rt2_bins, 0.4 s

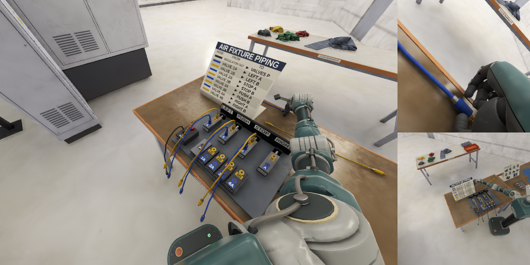R 494 -779 857, 7 -14 -99, 59 -79 16, 14, tips 17 27 105, 17 68 108, 6 44 74, -10 40 66, -21 39 60. Base. Head -23 50. Camera 120 -31 1425, 59 -25 -77, -39 -92 0

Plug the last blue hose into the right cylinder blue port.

0 127 128 130 127 127 126 232 129 131 129 129 124 128 128 128 128 128 128 128 128 128 128 128 128 128 128 128
